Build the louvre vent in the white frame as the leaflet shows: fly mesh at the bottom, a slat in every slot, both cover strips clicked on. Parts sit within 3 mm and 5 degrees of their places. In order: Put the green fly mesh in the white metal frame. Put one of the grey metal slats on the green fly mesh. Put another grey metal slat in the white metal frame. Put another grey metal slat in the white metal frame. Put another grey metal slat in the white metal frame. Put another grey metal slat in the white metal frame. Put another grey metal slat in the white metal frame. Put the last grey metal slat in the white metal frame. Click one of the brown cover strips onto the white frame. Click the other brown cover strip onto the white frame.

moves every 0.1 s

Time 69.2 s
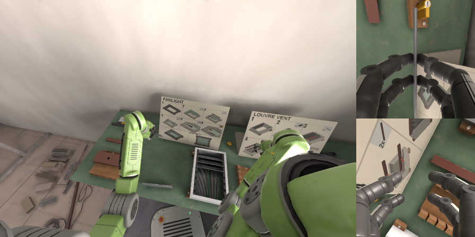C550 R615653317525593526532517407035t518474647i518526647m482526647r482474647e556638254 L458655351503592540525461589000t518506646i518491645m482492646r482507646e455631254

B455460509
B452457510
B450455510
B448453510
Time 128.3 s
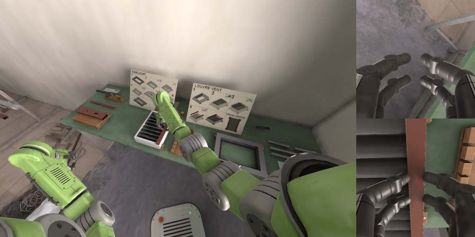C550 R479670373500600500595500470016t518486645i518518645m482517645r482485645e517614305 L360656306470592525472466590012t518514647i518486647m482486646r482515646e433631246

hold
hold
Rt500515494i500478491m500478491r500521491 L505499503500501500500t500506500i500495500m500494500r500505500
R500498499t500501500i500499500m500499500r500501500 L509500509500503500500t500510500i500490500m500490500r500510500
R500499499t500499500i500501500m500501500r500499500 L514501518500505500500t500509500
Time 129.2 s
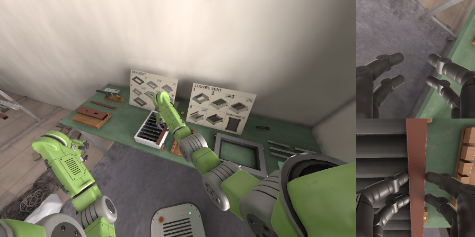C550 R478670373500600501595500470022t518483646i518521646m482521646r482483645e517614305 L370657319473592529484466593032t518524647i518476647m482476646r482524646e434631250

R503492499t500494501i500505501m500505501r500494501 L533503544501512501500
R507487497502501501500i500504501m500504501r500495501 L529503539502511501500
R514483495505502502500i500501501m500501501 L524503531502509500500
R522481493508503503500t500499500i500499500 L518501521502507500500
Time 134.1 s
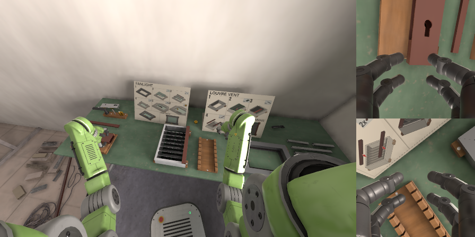C549 R574656351510593536573518434032t518476646i518525647m482524647r482476646e552635263 L386660343480591535505465593032t518524647i518476647m482476646r482525646e435631259

B544557473
B542556474
B540553475
B538549477
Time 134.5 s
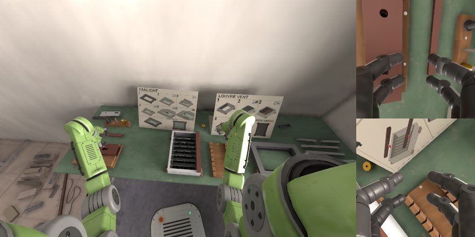C550 R574656351510593536573518434032t518476646i518525647m482524647r482476646e549635264 L386660343480591535505465593032t518524647i518476647m482476646r482525646e433631261

B535545479
B531541481
B527536483
B523530486
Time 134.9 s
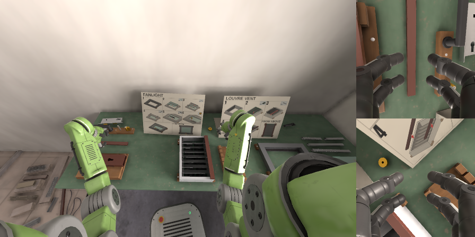C550 R574656351510593536573518434032t518476646i518525647m482524647r482476646e552635262 L387660343480591535505465594032t518524647i518476647m482476646r482525646e436631258

B518524489
B513518492
B508511495
hold
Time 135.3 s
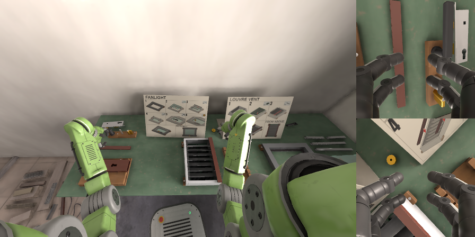C550 R574656351510593536573518434032t518476646i518525647m482524647r482476646e553635262 L387660342480591535505465593032t518524647i518476647m482476646r482525646e436631258

hold
L502498499500500500500
L501499499498500499500
L500501499495500497500
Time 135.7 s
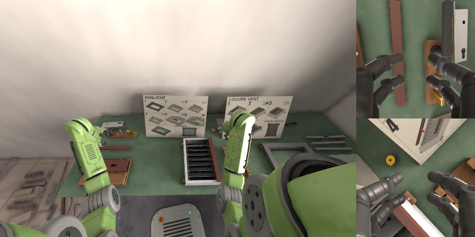C549 R573656351509593536573519434032t518476646i518525647m482524647r482476646e551635263 L386659343480592534505466594032t518524647i518476647m482476646r482525646e434630260

L500502499492500495500
L500502499489500494500
L501502498486499492500
L502503498484499491500
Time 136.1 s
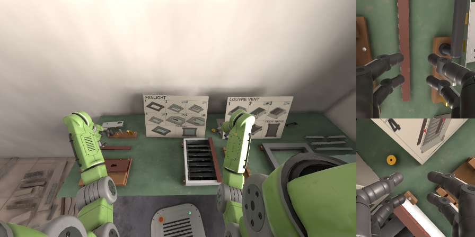C550 R574656351510593536573518434032t518476646i518525647m482524647r482476646e552635263 L387661342489597520502480598032t518524647i518476647m482476646r482525646e431624266

L502507498486500492500
L502513498488500493500
L501521497491500495500
L501526498495500497500
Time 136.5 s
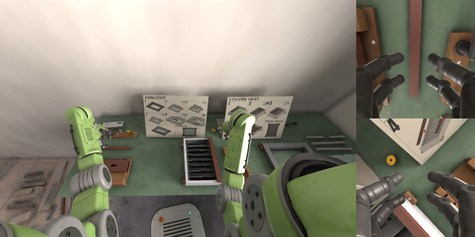C550 R574656351510593536573518434032t518476646i518525647m482524647r482476646e551635262 L387667341499600502500498600032t518524647i518476647m482476646r482525646e426618274

L501529498498500499500
L501527499
L500521499
L500514499
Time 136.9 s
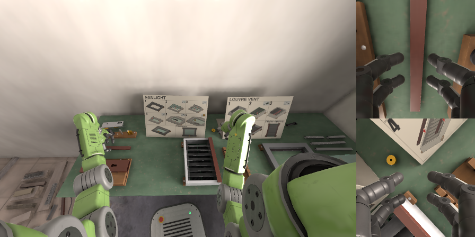C550 R574656351510593536573518434032t518476646i518525647m482524647r482476646e551635262 L388678341500600499501501600032t518524647i518476647m482476646r482525646e426622274

L500506499
hold
hold
L500502499
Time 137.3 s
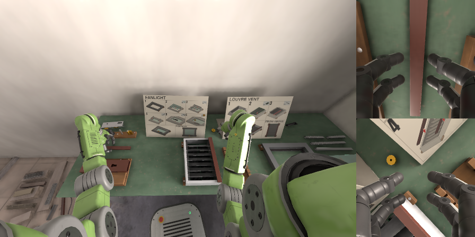C550 R574656351510593536573518434032t518476646i518525647m482524647r482476646e551635262 L388680341500600500500500600032t518524647i518476647m482476646r482525646e426623274

L500505500
L500508500
L500510500
L499509499
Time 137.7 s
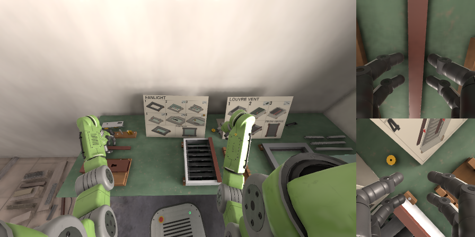C550 R574656351510593536573518434032t518476646i518525647m482524647r482476646e551635262 L387684341500600500500500600032t518524647i518476647m482476646r482525646e426624274

L500506499
L500503499
hold
hold
Lt500497500i500503500m500502500r500498500
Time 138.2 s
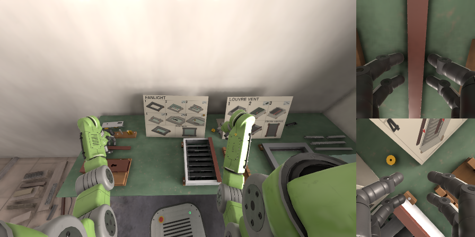C549 R574656351510593536573518434032t518476646i518525647m482524647r482476646e551635263 L387685341500600500500500600033t518524647i518475647m482476646r482525646e426624275

Lt500495500i500505500m500505500r500496500
Lt500495500
Lt500495500i500505500m500504500r500496500
Lt500495500i500505500m500504500r500496500
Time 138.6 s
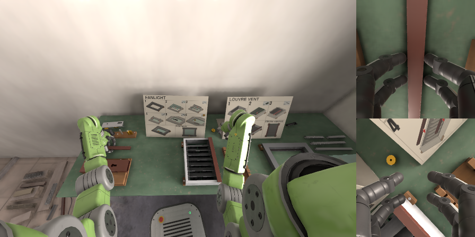C549 R574656351510593536573518434032t518476646i518525647m482524647r482476646e551635263 L387685341500600500500500600024t518519647i518479647m482480646r482521646e426624275

Lt500495500i500505500m500504500r500496500
Lt500499500i500505500m500500501r500496500
Li500500499m500499500r500496501
Lt500493497i500508497m500508497r500494498
Lt500481492i500524490m500524490r500478490
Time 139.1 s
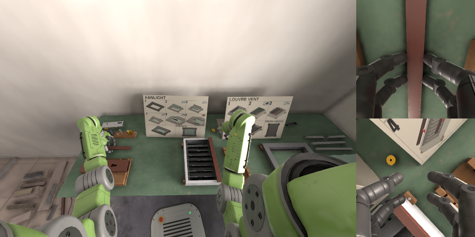C549 R574656351510593536573518434032t518476646i518525647m482524647r482476646e551635263 L387684342500600500501500600021t518518647i518481647m482481647r482518647e426624275

Lt500472485i500538479m500538479r500465479
Lt500470483i500542475m500541475r500461476
Lm500540476
Lt500471484r500462477
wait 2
L501499499
L501495499
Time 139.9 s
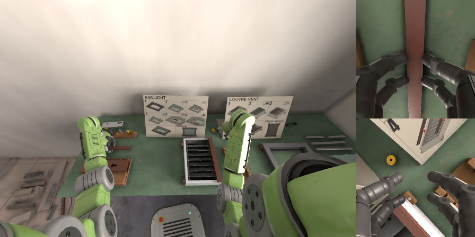C549 R574656351510593536573518434032t518476646i518525647m482524647r482476646e551635263 L387685341500600500501500600016t519515646i518483646m482483646r482516645e426624274

L501485499
L500474499
L502464498501499500500
L506458497501498500500
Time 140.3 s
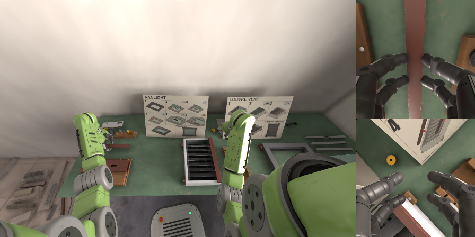C550 R574656351510593536573518434032t518476646i518525647m482524647r482476646e551635262 L387675341500600501500499600016t519515646i518483646m482483646r482516645e426622274

L513460496503495500500
L520466496505493501500
L530475494508490501500
L538482492510487501500
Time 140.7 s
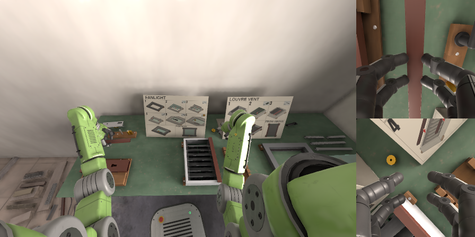C550 R574656351510593536573518434032t518476646i518525647m482524647r482476646e551635262 L393662340498600507492493599016t519515646i518483646m482483646r482516645e431621269

L542488490511485500500
L544490490512485500500
L544492490512485499500
L545492490512485497500
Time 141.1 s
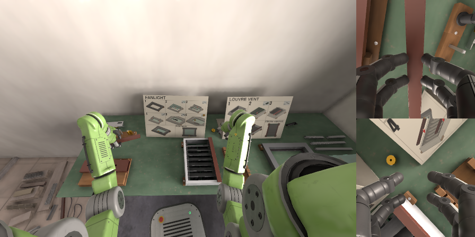C549 R574656351510593536573518434032t518476646i518525647m482524647r482476646e551635263 L413656337493597525470474592016t519515646i518483646m482483646r482516645e441630256

L546493490510485495500
L547492490508485494500
L548492490505484492500
L549492490503484490500
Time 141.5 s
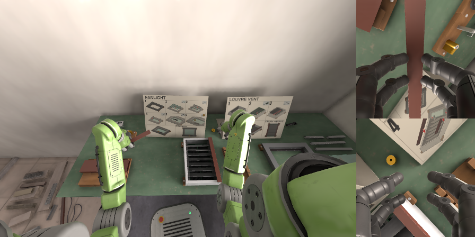C549 R574656351510593536573518434032t518476646i518525647m482524647r482476646e551635263 L432653333493593535448466578016t519515646i518483646m482483646r482516645e448635247

L550492490502484488500
L551493490500484487500
L551492490499484487500
L551492490499484487500
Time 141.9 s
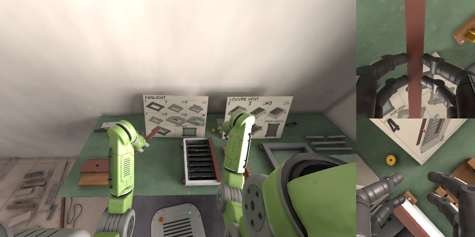C549 R574656351510593536573518434032t518476646i518525647m482524647r482476646e551635263 L451650330499593536429474565016t519515646i518483646m482483646r482516645e451635244

L551494490498484488500
L550496490497484489500
Re500501500 L549500491495484490500e509494505
L547505491492485492500
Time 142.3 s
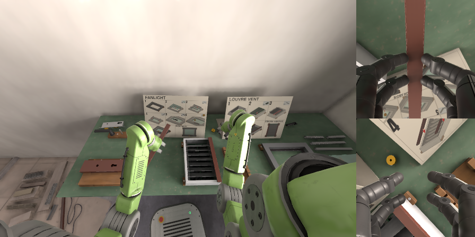C549 R574656351510593536573518434032t518476646i518525647m482524647r482476646e551635263 L474648326506594533411490544016t519515646i518483646m482483646r482516645e455635246

L546510491490485495500
L545514492489485497500
L545516493488485498500
L544517492487485499500
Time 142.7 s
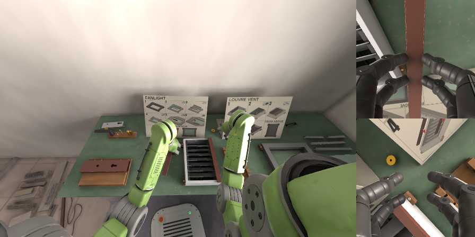C549 R574657351510593536573518434032t518476646i518525647m482524647r482476646e551636263 L493655323504598519403500524016t519515646i518483646m482483646r482516645e461633252

L541517492488486500500
L538518493489487501500
L531517494492489501500
L522515495494492500500
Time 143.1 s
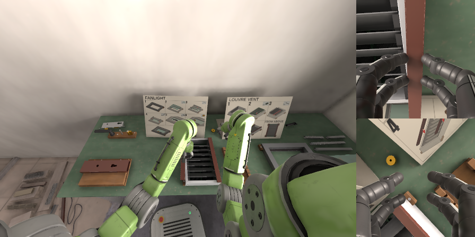C549 R574657351510593536573518434032t518476646i518525647m482524647r482476646e551636263 L508662320500600505400500506016t519515646i518483646m482483646r482516645e469630259

L513511496496495500500
L505508498
L501504498500499499500
hold
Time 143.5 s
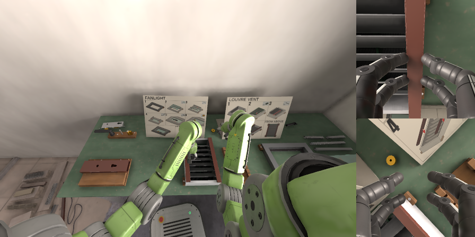C550 R573657351509593536573518434032t518476646i518525647m482524647r482476646e551636263 L513666319499600500400499499016t519515646i518483646m482483646r482516645e471631261

Le497482496
hold
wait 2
L499499500
L498499500
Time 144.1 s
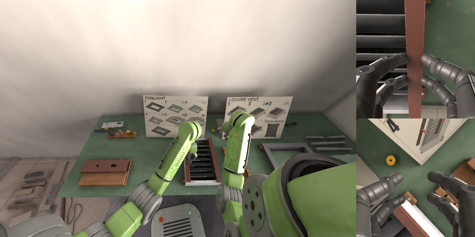C549 R574657351509593536573518434032t518476646i518525647m482524647r482476646e551636263 L513666319500600500400500499016t519515646i518483646m482483646r482516645e471631261

hold
hold
hold
L499501498
L499503498
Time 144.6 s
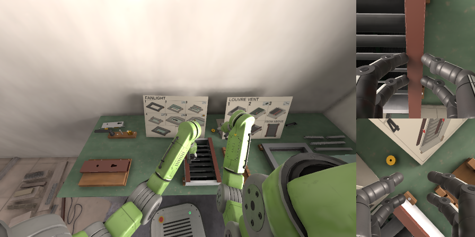C549 R574657351509593536573518434032t518476646i518525647m482524647r482476646e551636263 L513667319500600500400500499016t519515646i518483646m482483646r482516645e471632261

L499505498
L500506498500501499500e498502499
L499508498e498502498
L499508498t500472485e498502499
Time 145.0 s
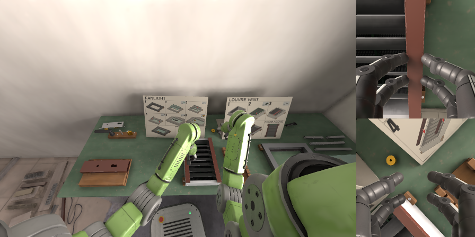C550 R574657351509593536573518434032t518476646i518525647m482524647r482476646e551636263 L513669319500600500400500500016t519515646i518483646m482483646r482516645e471633260

L499507498e499502499
L499507498e499502499
L499510498e499503498
L499512498
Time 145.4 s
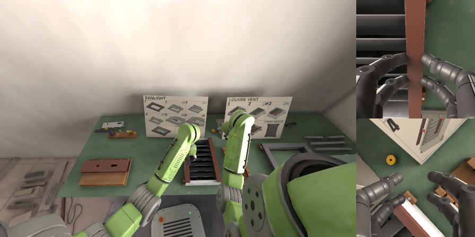C549 R574657352510593536573518434032t518476646i518525647m482524647r482476646e551636263 L513671319501600500400501500016t519515646i518483646m482484646r482516645e471633260

Lt500471484i500540476
L499512498
L499510498
L499508498
L499504498
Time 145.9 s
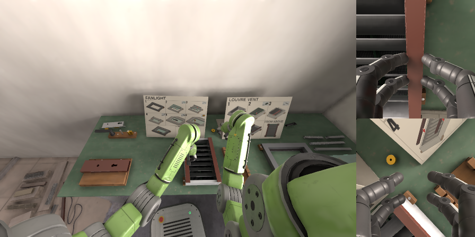C549 R574657352510593537573518434032t518476646i518525647m482524647r482476646e551636264 L513671320501600500400501500016t519515646i518483645m482484645r482516645e471633260

L499501498
L499499498
Re500501500 L499497498e499494499
hold
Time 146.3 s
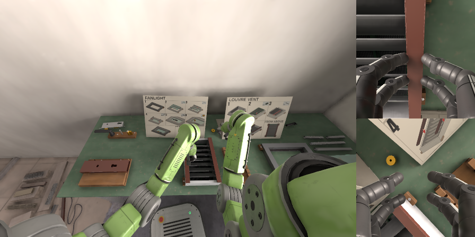C550 R573657351509593536573518434032t518476646i518525647m482524647r482476646e551636263 L513671319500600499400500500016t519515646i518483646m482483646r482515645e470632259

hold
hold
Lt500478489i500532484m500531484r500470485
L499499499t500492497i500512496m500512496r500489496
Lt500501500i500500501m500500501r500501500
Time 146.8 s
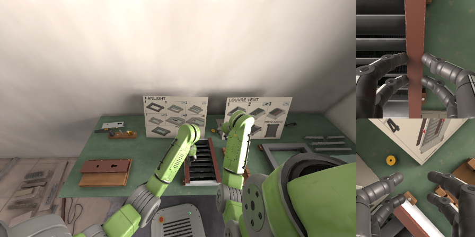C550 R574658351509593536573518434032t518476646i518525647m482524647r482476646e551637263 L513671319501600500400501500018t519516646i518482646m482483646r482516646e470632259

L499500498t500501500i500499500m500499500
L499501499t500501500i500499500m500499500r500501500
Lt500502499i500498499m500498499r500501499
L499498499t500506500i500495500m500495500r500505500
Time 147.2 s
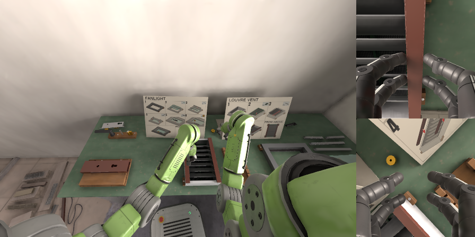C549 R574658351509593536573518434032t518476646i518525647m482524647r482476646e551637263 L513672319501600500400501500023t519518646i518479646m482480646r482518646e470632259

L499493498t500507500i500494499m500494499r500507500
L497485496501500499500i500496500m500496500r500505501
L495479493503500498500t500503500m500497500r500504500
L491473488506500496500t500506501i500495501m500494501r500506501
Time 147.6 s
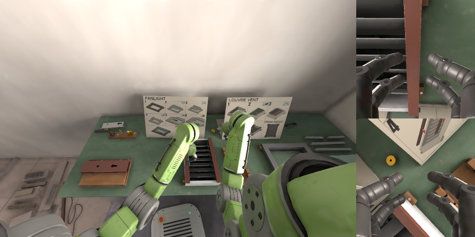C550 R574658351509593536573518434032t518476646i518525647m482524647r482476646e551637263 L512665317503600503400503500034t519525646i518475646m482475646r482525646e469631257

L488469483509500494500t500505500
L485468478512500492500t500504500i500496500
L483469476513500491500r500502500
L484474478512500492500
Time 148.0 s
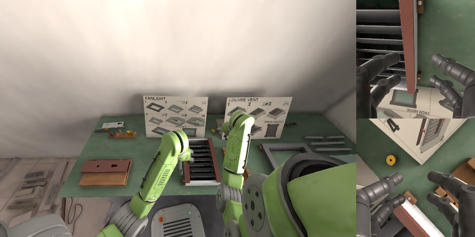C549 R574658351509593536573518434032t518476646i518525647m482524647r482476646e551637263 L506651309515597521401515502043t519530646i518470647m482470647r482529647e461633246

L487479481510500493500
L491486486506500495500
L494491491504500497500
L497495496
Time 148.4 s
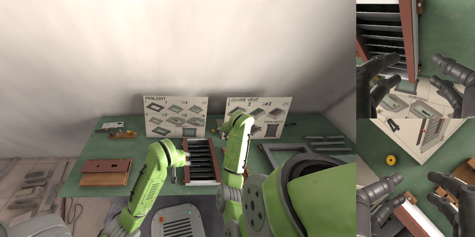C549 R574658352509593536573518434032t518476646i518525647m482524647r482476646e551637263 L503646305521593530402521503044t519530646i518470646m482470647r482530647e455636238

hold
hold
hold
hold
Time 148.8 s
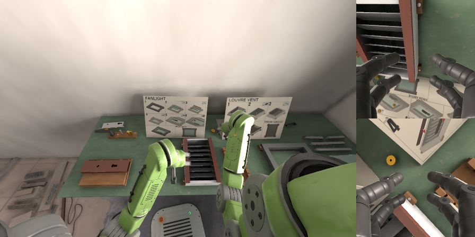C549 R574658351509593536573518434032t518476646i518525647m482524647r482476646e551637263 L503646305521593529402521503044t519530646i518470646m482470647r482530647e455636238

hold
hold
hold
